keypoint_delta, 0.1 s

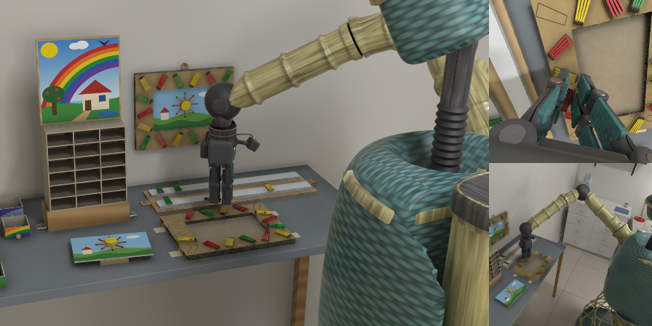R -25 797 1751, 0 100 -1, -11 0 -99, 14. Base. Camera 1641, 1 38 93, 100 -4 0

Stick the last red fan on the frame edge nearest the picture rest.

R468501454486499494510499506 B500500500
